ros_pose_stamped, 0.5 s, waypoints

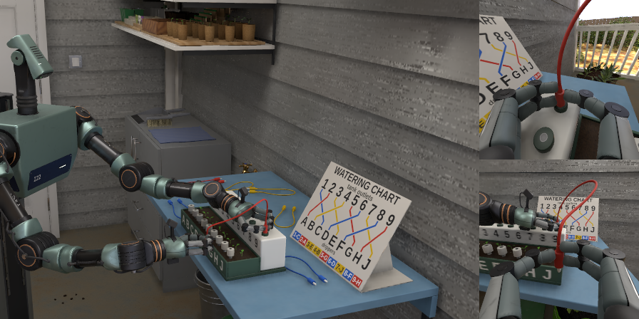R 737 -121 142, 66 75 0, 75 -66 9, 6, tips 0 -13 129, 12 9 130, -12 11 130. L 867 27 140, 88 -43 -19, -45 -89 -9, 6, tips 0 14 129, 12 -9 130, -12 -10 130. Base. Camera 1293 -1579 842, -30 91 -28, 95 32 2
right_pose: {position: {x: 0.7367, y: -0.1207, z: 0.1420}, orientation: {x: -0.630, y: -0.321, z: -0.657, w: 0.260}}
right_gripper: {position: 0.0059}
right_thumb: {thumb_x: 0.0000, thumb_y: -0.0130, thumb_z: 0.1287}
right_index: {index_x: 0.0115, index_y: 0.0088, index_z: 0.1299}
right_middle: {middle_x: -0.0115, middle_y: 0.0112, middle_z: 0.1302}
left_pose: {position: {x: 0.8675, y: 0.0267, z: 0.1401}, orientation: {x: 0.743, y: -0.210, z: 0.625, w: 0.113}}
left_gripper: {position: 0.0056}
left_thumb: {thumb_x: 0.0000, thumb_y: 0.0136, thumb_z: 0.1289}
left_index: {index_x: 0.0115, index_y: -0.0086, index_z: 0.1299}
left_middle: {middle_x: -0.0115, middle_y: -0.0095, middle_z: 0.1302}
base: {forward: 0.0000, left: 0.0000, turn_left: 0.000}

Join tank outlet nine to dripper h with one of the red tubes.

right_pose: {position: {x: 0.7370, y: -0.1204, z: 0.1419}, orientation: {x: -0.630, y: -0.321, z: -0.657, w: 0.260}}
right_gripper: {position: 0.0000}
right_thumb: {thumb_x: 0.0000, thumb_y: -0.0013, thumb_z: 0.1216}
right_index: {index_x: 0.0115, index_y: -0.0002, index_z: 0.1248}
right_middle: {middle_x: -0.0115, middle_y: -0.0006, middle_z: 0.1240}
left_pose: {position: {x: 0.8657, y: 0.0280, z: 0.1398}, orientation: {x: 0.744, y: -0.210, z: 0.623, w: 0.113}}
left_gripper: {position: 0.0000}
left_thumb: {thumb_x: 0.0000, thumb_y: 0.0091, thumb_z: 0.1254}
left_index: {index_x: 0.0115, index_y: -0.0072, index_z: 0.1274}
left_middle: {middle_x: -0.0115, middle_y: -0.0071, middle_z: 0.1278}
base: {forward: -0.0001, left: 0.0002, turn_left: 0.000}
